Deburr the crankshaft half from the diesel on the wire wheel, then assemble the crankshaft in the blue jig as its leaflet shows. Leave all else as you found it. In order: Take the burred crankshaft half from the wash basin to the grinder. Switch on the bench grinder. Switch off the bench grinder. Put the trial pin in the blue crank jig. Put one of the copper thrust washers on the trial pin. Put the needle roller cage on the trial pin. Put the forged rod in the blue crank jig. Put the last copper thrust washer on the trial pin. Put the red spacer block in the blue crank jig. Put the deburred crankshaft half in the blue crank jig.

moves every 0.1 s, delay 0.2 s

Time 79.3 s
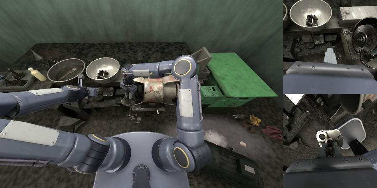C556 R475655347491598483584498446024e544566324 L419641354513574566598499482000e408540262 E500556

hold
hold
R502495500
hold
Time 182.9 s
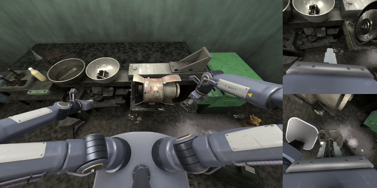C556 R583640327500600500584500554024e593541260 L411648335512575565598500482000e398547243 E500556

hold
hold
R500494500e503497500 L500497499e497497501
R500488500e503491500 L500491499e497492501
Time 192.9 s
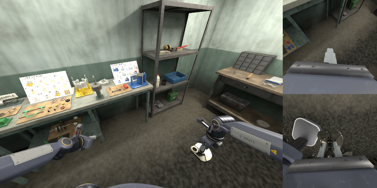C536 R591645315500600500589500546024e597546247 L421653339518575564596500473000e399552250 E505536

hold
hold
hold
hold
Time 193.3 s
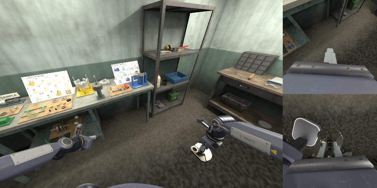C536 R592645315500600500589500546024e597546248 L421653339518575564596500473000e399552250 E505536

hold
hold
hold
hold
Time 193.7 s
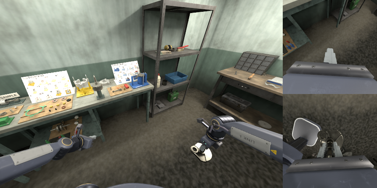C536 R592645315500600500589500546024e597546248 L421653339518575564596500473000e399552250 E505536

hold
hold
hold
hold
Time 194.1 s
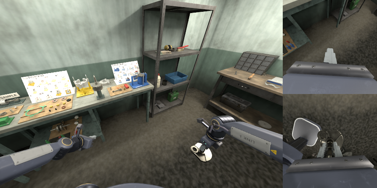C536 R592645315500600500589500546024e597546248 L421653339518575564596500473000e399552250 E505536

hold
hold
hold
hold
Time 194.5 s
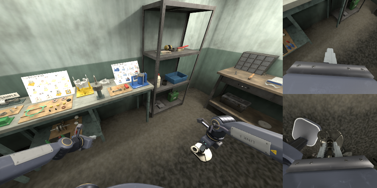C536 R592645315500600500589500546024e597546248 L421653339518575564596500473000e399552250 E505536

hold
hold
hold
hold
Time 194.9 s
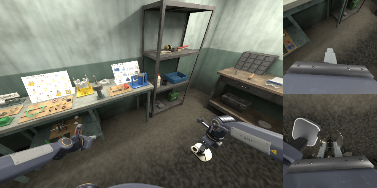C536 R592645315500600500589500546024e597546248 L421653339518575564596500473000e399552250 E505536

hold
hold
hold
hold
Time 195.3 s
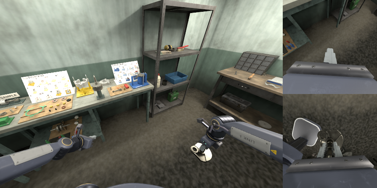C536 R592645315500600500589500546024e597546248 L421653339518575564596500473000e399552250 E505536

hold
hold
hold
hold
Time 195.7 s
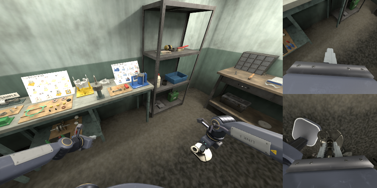C536 R592645315500600500589500546024e597546248 L421653339518575564596500473000e399552250 E505536

hold
hold
hold
hold
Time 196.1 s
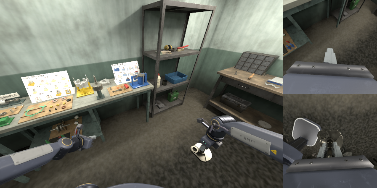C536 R592645315500600500589500546024e597546248 L421653339518575564596500473000e399552250 E505536

hold
hold
hold
hold
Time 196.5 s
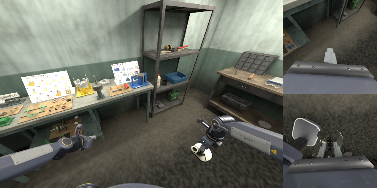C536 R592645315500600500589500546024e597546248 L421653339518575564596500473000e399552250 E505536

hold
hold
hold
hold
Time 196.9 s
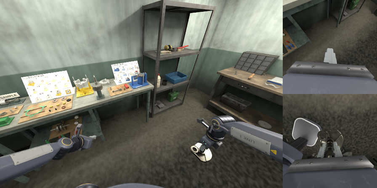C536 R592645315500600500589500546024e597546248 L421653339518575564596500473000e399552250 E505536

hold
hold
hold
hold
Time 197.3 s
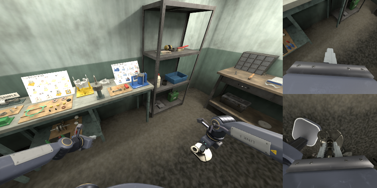C536 R592645315500600500589500546024e597546248 L421653339518575564596500473000e399552250 E505536

hold
hold
hold
hold
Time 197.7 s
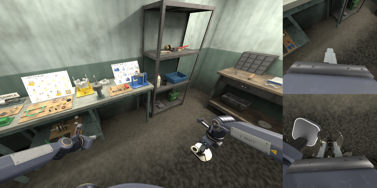C536 R592645315500600500589500546024e597546248 L421653339518575564596500473000e399552250 E505536

hold
hold
hold
hold
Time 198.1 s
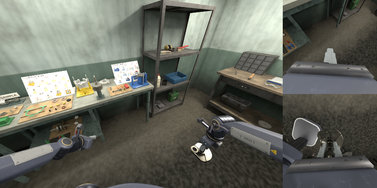C536 R592645315500600500589500546024e597546248 L421653339518575564596500473000e399552250 E505536

hold
hold
hold
hold
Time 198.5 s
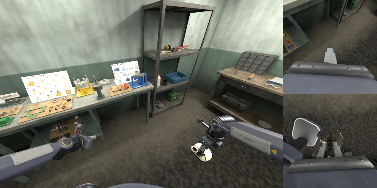C536 R592645315500600500589500546024e597546248 L421653339518575564596500473000e399552250 E505536

hold
hold
hold
hold
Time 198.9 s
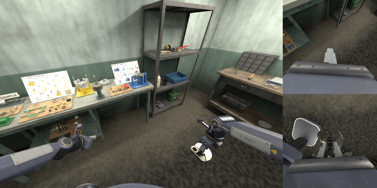C536 R592645315500600500589500546024e597546248 L421653339518575564596500473000e399552250 E505536

hold
hold
hold
hold
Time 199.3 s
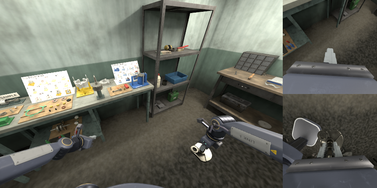C536 R592645315500600500589500546024e597546248 L421653339518575564596500473000e399552250 E505536

hold
hold
hold
L500499500
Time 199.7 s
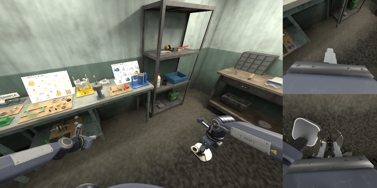C536 R592645315500600500589500546024e597546248 L421653339518575564596500473000e399552250 E505536

L500496504502500500500
L500491509506499500500
L499486515509497499500
L498481520511496499500
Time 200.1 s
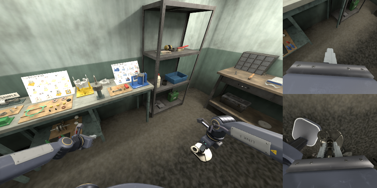C536 R592645315500600500589500546024e597546248 L422652341518574565596501473000e399552250 E505536

L496477524512495500500e486513495
L493475524513493501500e483517494
L489475522512491501500e481521493
L486475519510489501500e479523493
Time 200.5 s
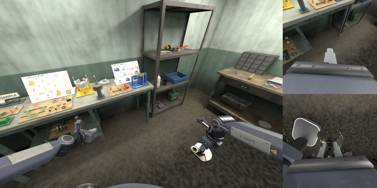C536 R592645315500600500589500546024e597546247 L421644350514563577598504479000e394556248 E505536

L484478514507489501500e479526493
L484484508503489501500e479528493
L486490501499489501500e480529494
L489496495495491500500e481529495
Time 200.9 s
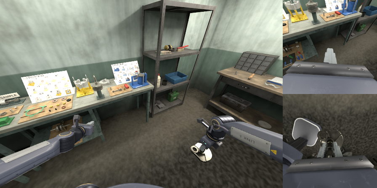C536 R592645315500600500589500546024e597546247 L415635357501553585600507495000e387565246 E505536

L493501490492494499500e483529496
L499506487490497498500e484528496
L504507484488500497500e487526498
L508508482488503497500e490524498
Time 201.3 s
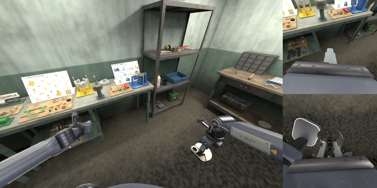C536 R592645315500600500589500546024e597546248 L411634355492559580600507505000e379577243 E505536

L511507482488505496500e491521498
L512506483490505496500e493518499
L510503486492505497500e495513500
L507503490495504498500e497509500
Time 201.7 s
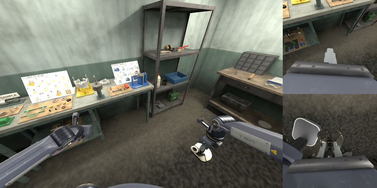C536 R592645315500600500589500546024e597546248 L415637349498572569600502500000e374587242 E505536

L504501494497502499500e498505500
hold
hold
hold
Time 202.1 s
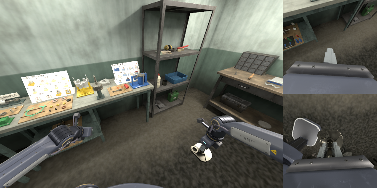C536 R592645315500600500589500546024e597546248 L418639345503577564600500495000e373591242 E505536

hold
E500512
E498534
E496556
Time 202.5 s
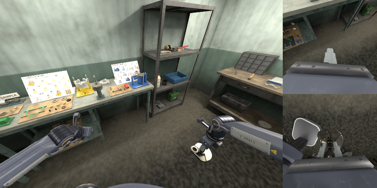C536 R592645315500600500589500546024e597546248 L418639345503577564600500496000e373591242 E505536

E496562
E497546
hold
hold
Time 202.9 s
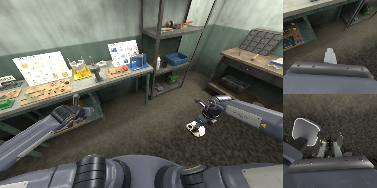C545 R588640317500600500588500548024e595542250 L413634343501577564600500498000e371586239 E504548

hold
hold
hold
hold
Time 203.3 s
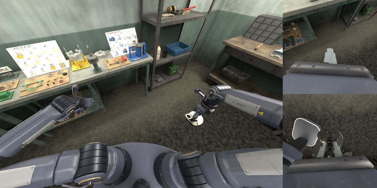C551 R586642324500600500588500548024e593543256 L411636349501577564600500498000e369588245 E504551

hold
B501500501
B505498502
B510496504
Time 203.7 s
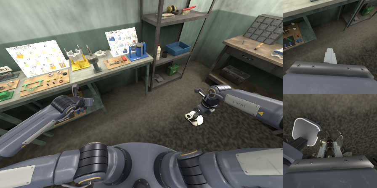C552 R586642324500600500588500548024e593543256 L411636349501577564600500498000e369588245 E504551

B517494507
B522492510
B528490512
B533488514
